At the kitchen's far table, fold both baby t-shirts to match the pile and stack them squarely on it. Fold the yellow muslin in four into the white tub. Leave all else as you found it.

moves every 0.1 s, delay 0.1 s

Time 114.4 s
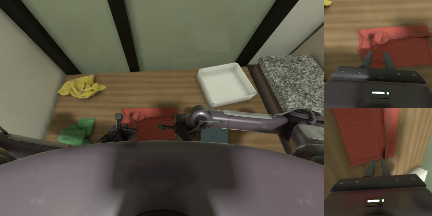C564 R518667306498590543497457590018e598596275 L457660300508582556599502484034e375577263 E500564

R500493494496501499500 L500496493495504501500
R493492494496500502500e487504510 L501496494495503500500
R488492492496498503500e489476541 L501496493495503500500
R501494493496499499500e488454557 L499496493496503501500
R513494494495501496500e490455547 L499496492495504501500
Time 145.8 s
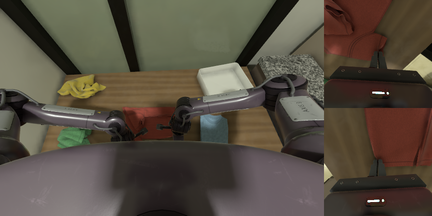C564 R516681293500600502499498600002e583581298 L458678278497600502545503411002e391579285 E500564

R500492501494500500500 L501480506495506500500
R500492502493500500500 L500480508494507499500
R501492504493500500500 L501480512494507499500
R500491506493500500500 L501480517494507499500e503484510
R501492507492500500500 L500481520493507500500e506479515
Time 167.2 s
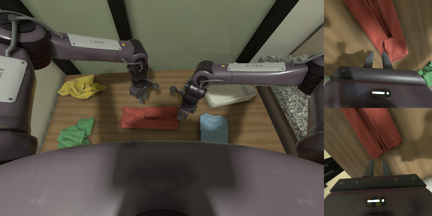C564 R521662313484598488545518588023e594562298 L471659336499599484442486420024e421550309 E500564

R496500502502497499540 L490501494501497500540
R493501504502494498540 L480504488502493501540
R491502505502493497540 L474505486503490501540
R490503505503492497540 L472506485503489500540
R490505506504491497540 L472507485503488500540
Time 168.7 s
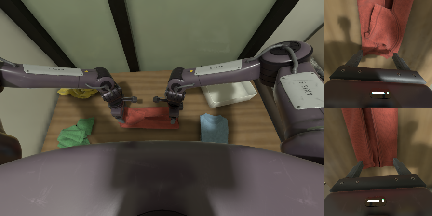C564 R512675321501600500502500600090e572565307 L443675322500600500498500400090e393558294 E500564

R501514499 L500512499e503514500
R501514499 L501511499
R501511499 L501510499
R501506499
L501501499
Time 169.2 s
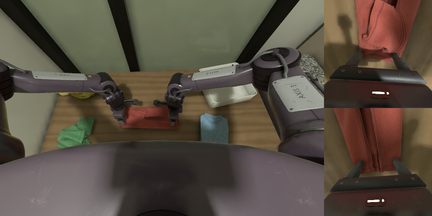C564 R512681321501600500502500600090e571568307 L443680322500600500498500400090e394562294 E500564

hold
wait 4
R501500500 L501499500
hold
R501499499500499500497
R501499499500499500509
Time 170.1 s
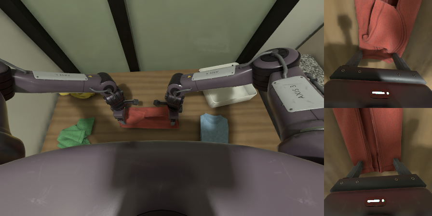C564 R512681321501600500502500600090e571568307 L443680322500600500498500400090e394562294 E500564

R501500499500500500490
R501500499500500500505
hold
hold
hold
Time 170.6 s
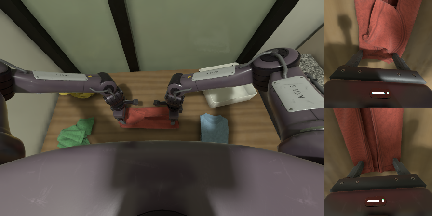C564 R512681321501600500502500600082e571568307 L443680322500600500498500400090e394562294 E500564

hold
R500499499501500500497
hold
hold
hold
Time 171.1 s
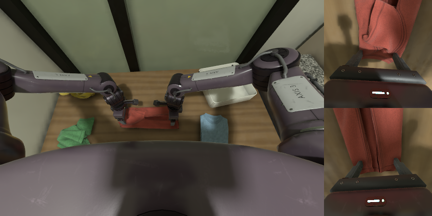C564 R512681321501600501502499600089e571568307 L443680322500600500498500400090e394562294 E500564

hold
R501500499 L501500499
R501502499 L501501499
L501501499
R501502499 L500501499
R501502499 L500501499
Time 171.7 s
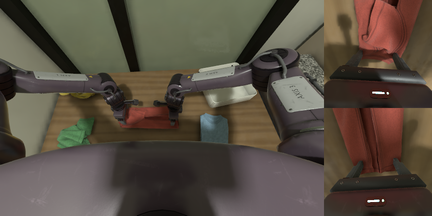C564 R512682321501600501501499600090e570569307 L444681322500600500498500400090e394563294 E500564

R501502499
L501500499
hold
L501501499
hold
hold
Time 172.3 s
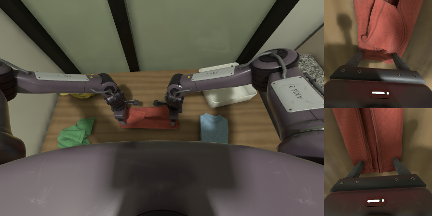C564 R512682321501600500501500600090e570569307 L444682322500600500498500400090e394563295 E500564

R501502500
R503502503500497500500 L502500494500496500500
R505502507500493501500 L503500488500491501500
R506502511500490501500 L505500485500489501500
R506502512500489500500 L507500485500489500500
R505502512501489500500 L507501485500489500500
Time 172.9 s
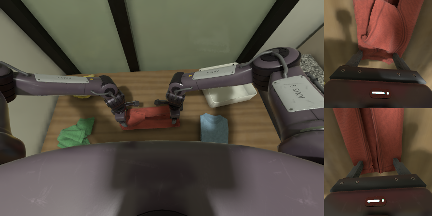C564 R513682325500600500490500600089e570567308 L445682318500600500511500401090e393565293 E500564

R504502511501489500500 L507501485500489500500
R504502511500489500500 L508501485500489500500
R503502512500489500500 L509501484500489500500
R503502512501488500500 L510501485500489500500
R502502511501489500500 L510501485500489500500
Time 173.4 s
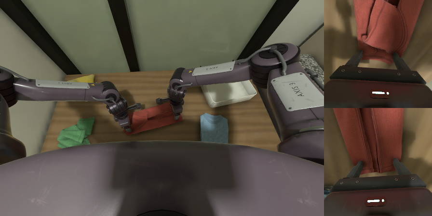C564 R514682331500600500472500596089e569566309 L449682311500600500530500404090e392567292 E500564

R501502511500489500500 L511501486500489500500
R501502511500489499500 L511501486500490500500
R501502507501492500500 L507501490500493500500
R501502502
L501501499
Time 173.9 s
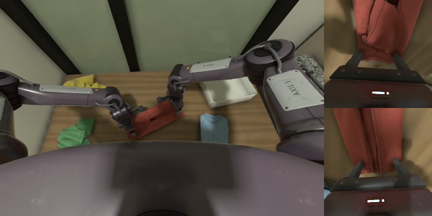C564 R514682336500600500454500589089e566564309 L453682304500600500547500412090e393570291 E500564

hold
L501501499
R501502504500496499500 L505502495500497500500
R500502508500491499500 L510502489500492500500
R499502510501489500500 L512501486500490500500
R499502510501489500500 L513501487500489500500
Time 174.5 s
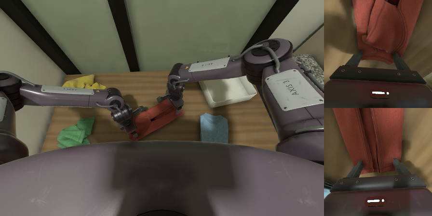C564 R514682338500600500446500584089e563564310 L456682301500600500554500416090e394572292 E500564

R498502509500489500500 L514502487500489501500
R497502509500489500500 L514501487500489501500
R497502508500489500500 L514501488500489500500
R497502507500489500500 L515502488500489500500
R496502507501489500500 L515501489500489500500
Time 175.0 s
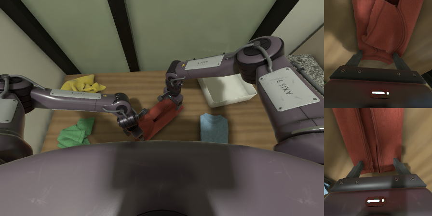C564 R512682343500600500432500573089e559563310 L462682296500600500569500427090e397576293 E500564

R495502507501488500500 L516501489500489500500
R495502507500488500500 L516502489500489500500
R494502506500489500500 L516501490500489500500
R494502505500489500500 L516501491500489500500
R494502505500489500500 L517502491500489500500
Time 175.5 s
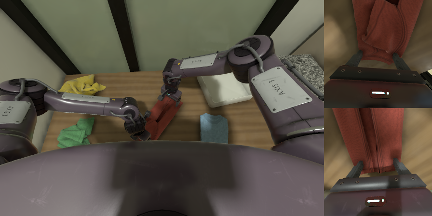C564 R509682347500600500418500557089e553563311 L470682290500600500582500443090e403581294 E500564

R494502505500489500500 L517501491500489500500
R493502504500489500500 L517501492500489500500
R493502503500488500500 L517502492500489500500
R492502502500488500500 L518501493500489500500
R492502502500489500500 L518501494500489501500
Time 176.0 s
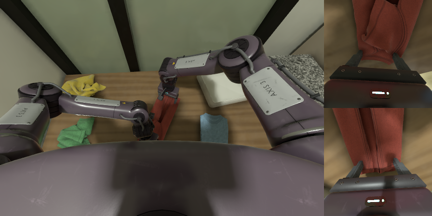C564 R505682350501600500407501537089e546563310 L480682286500600500593500464090e411588295 E500564

R492502501500489500500 L518502494500489500500
R492502500500488500500 L518502495500489500500
R492502500500488500500 L518501495500489500500
R491502500500489500500 L519502496500489500500
R492502499500489500500 L518502496500490500500
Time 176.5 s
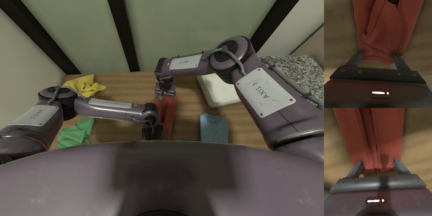C564 R501682352501600500401501516089e540563310 L489682283500600500599500484090e420593295 E500564

R495502498500492500500 L512501497500493500500
R498502498
L502502499
hold
hold
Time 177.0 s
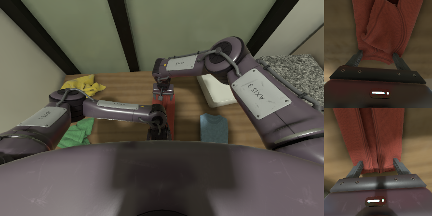C564 R499682352501600500400501508089e539563309 L494682282500600500600500493090e423594295 E500564

hold
R500496498500501500500 L500496500500501500500
R500491498500502500500 L500491500500502500500
R501487499500502500500e508497502 L500488500500502500500e502491506
R501485498500502500500e511499502 L500486500500502501500e503488509
R502485498500503501500e509498502 L500485500500503501500e501492506
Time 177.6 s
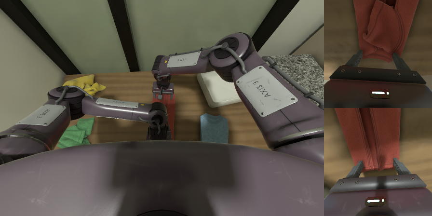C564 R499677351500600500401500511089e543561310 L493677282500600500599500490090e424591297 E500564

R502487498500503501460e507497501 L499487500500503500460e498496502
R502489499500504500460e505498501 L498489501500504500460e497494503
R501491498499506500460 L497490502501506500460e498489507
R504492499498509501500 L495491504501509499500e496483509
R506493499498512501500 L493492507501511499460e493478511
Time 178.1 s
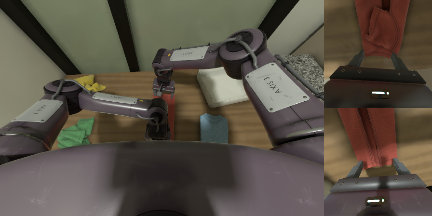C564 R500671351499600499402499521076e547559311 L492671284500600501598500479066e422586300 E500564

R507494499498513501460 L491492511502512499460e490476510
R509494499498514501464 L488492514502512499500e484479505
R511494499498514502500 L484492518502512499500
R513495498498514502500 L481493521502513499500
R513495499498515501500 L481493523503513498500
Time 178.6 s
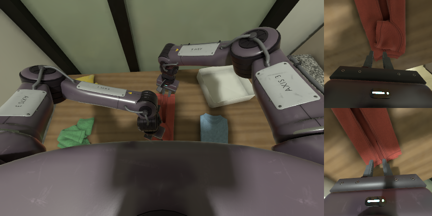C564 R504669351496600496410498544025e553559311 L485667292503600504591499459026e416577302 E500564

R513495499498515501500 L480493525503513498500
R513496499497515501500 L480494527502514499500
R513496500497516502500 L482495528502514499500
R512497500498516502500 L484495529503514499500
R510497500498515501500 L487496528503514499500
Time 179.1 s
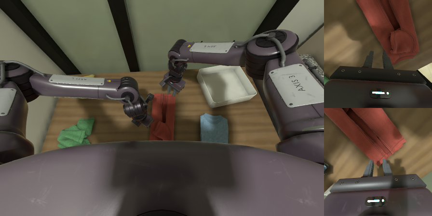C564 R512667351491599493429499571025e564560310 L474664308508599507576499434026e400568297 E500564

R506498500498515501500 L492497526502514499500
R503499500498515502500 L496499525502514499500
R501500499498514502500 L499500524501514498500
R501499500498512501500 L501500522500514498500
R500500500498511501500 L503500521500513498500
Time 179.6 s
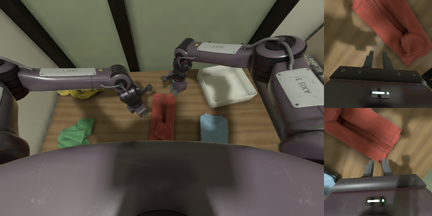C564 R513666352487599492449500586025e567562309 L471664321512599507557499418026e398565296 E500564

R500500500499512501500 L504501521500513498500
R500501500499512501500 L505501521499513498500
R500501500498511501500 L506501521499512498500
R500501500498510501500 L507502521500512498500
R499501499499510501500 L507503520500512499500
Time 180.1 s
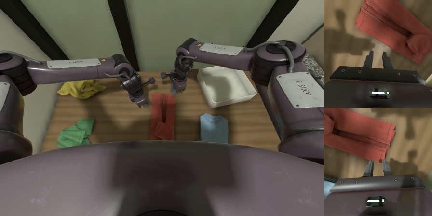C564 R513667353483598492471503596025e569565308 L474665335518598502533496406026e403565300 E500564

R500502499499511501500 L507503519500511499500
R500502500499510501500 L508504518500511499500
R499502500499509501500 L509504517499511498500
R499503500499509501500 L510504517499510498500
R499503500499509501500 L510504517500509499500
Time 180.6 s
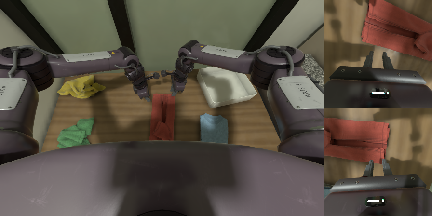C564 R512669353480598493489505599025e570568307 L479667346520598496513493401026e414565305 E500564

R499502500499508501500 L511504516500509499500
R500503499499508501500 L511504514500509499500
R500503499499508501500 L510505513500508499500
R499502499499507501500e496501501 L510505513500507499500
R499502499499506501500 L510504511500507499500
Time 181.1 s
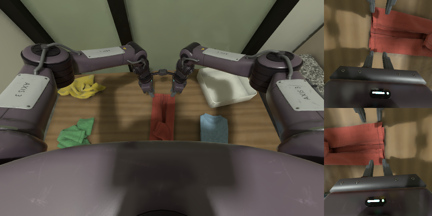C564 R512671354477597494505507600025e571570306 L484670354521597492496493400026e428567308 E500564

R499501499500503500500 L506502505
R500500499
L499499499
hold
hold
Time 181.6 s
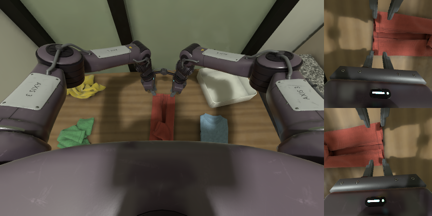C564 R512671354477597495507507599025e571570306 L486671356521597491493493401026e432567309 E500564

hold
hold
L499499498
hold
L499499498
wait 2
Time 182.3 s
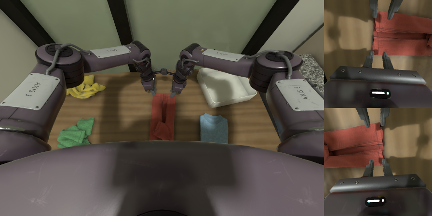C564 R512671354477597495507507599025e571570306 L486671356521597491493493401026e431567309 E500564

R500503500 L500503498
R500507500 L501507499
R500510500 L502510500
R501511501500499500500 L502511500
R501512502 L502511499501499499500
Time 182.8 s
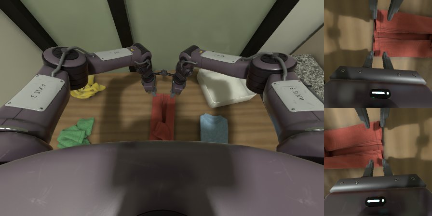C564 R512676355477597494507507600025e568572306 L487676357521597491493493401026e435570308 E500564

R500511502 L502511500
R499510500 L502510500500499500500
R500508500 L502508499
R501504500500499500500
L500500498501500500497
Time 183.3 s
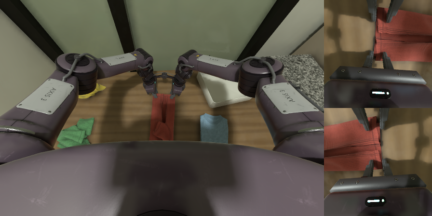C564 R512681356477597494506507600025e564575306 L488681357522597492494493400026e438573308 E500564

L499499498500500500496
L499499498500500500509
hold
hold
R500499498
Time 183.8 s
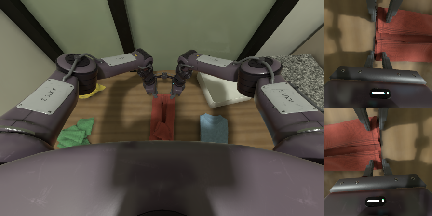C564 R512681356477597494506507600025e564575306 L488681357522597492494493400025e438573308 E500564

hold
hold
hold
hold
R500499497
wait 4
R499501498 L500500498
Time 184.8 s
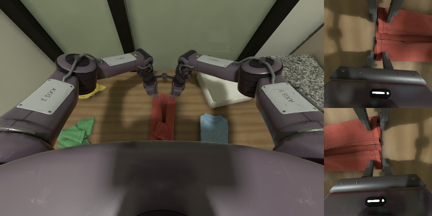C564 R512681356477597494506507600025e564575306 L488681357522597492494493400025e438573308 E500564

R499503498 L500501498
R499503498
R499503498 L499501498
L500502498
L500502498
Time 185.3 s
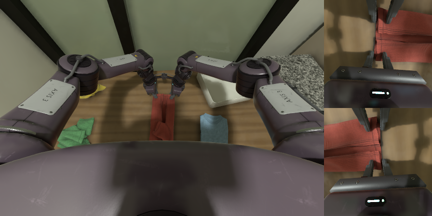C564 R511682356477597494506507600025e563576306 L488682358522597492494493400025e439574308 E500564

L500502498
R499503498 L500502498
L500502498
hold
hold
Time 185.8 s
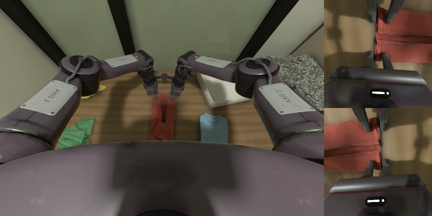C564 R511682356477597494506507600025e562576306 L488682358522597492494493400025e440575308 E500564

R500503497500500500494 L500502498500500500494
hold
L500502497
hold
hold
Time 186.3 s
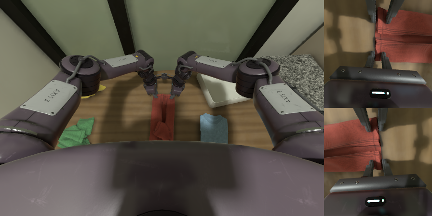C564 R511682356477597495506507600023e563576306 L488682358522597492494493400020e440575308 E500564

L500501498
R500503497500500500495 L500502498500500500495
R499503496
hold
R500503497 L500502498
